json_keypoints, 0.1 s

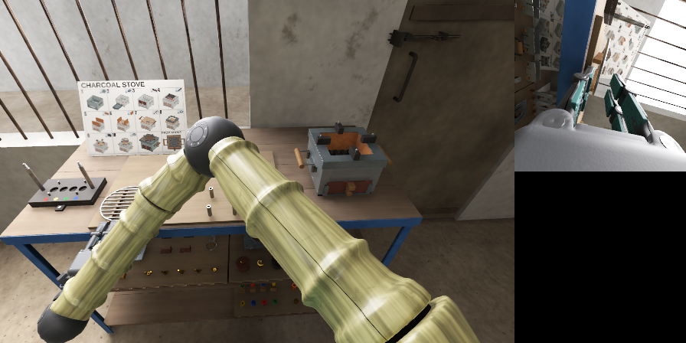R 626 334 37, 99 -9 -6, 5 -1 100, 29. Base. Head -9 39. Camera 134 -13 617, 76 -12 -64, -15 -99 0
{"arm": {"points": [506.9, 344.2, 43.6, 624.9, 333.9, 12.6, 627.6, 333.6, 61.4]}, "base": [0.0, 0.0, 0.000], "head": [-0.151, 0.689]}

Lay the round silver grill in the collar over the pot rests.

{"arm": {"points": [510.0, 343.8, 44.5, 628.1, 333.5, 14.9, 630.6, 333.2, 60.7]}, "base": [0.1, 0.0, 0.000], "head": [-0.148, 0.689]}
